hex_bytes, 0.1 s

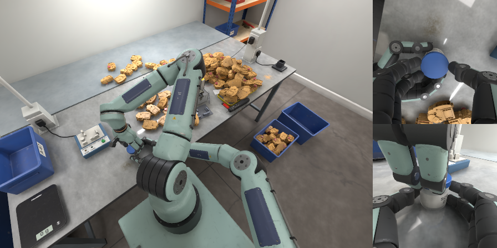R -282 799 406, -98 21 6, 7 0 100, 52, tips 0 -40 177, 15 35 178, -15 34 177. L -292 752 406, -1 100 1, -93 -1 38, 51, tips 0 38 176, 15 -36 178, -15 -35 178. Camera 827, 0 80 60, 100 0 0

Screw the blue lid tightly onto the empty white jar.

7FC8007ED800800800AA58008008008008008008008008008097FD7E7800800800AC3800800800800800800800800800
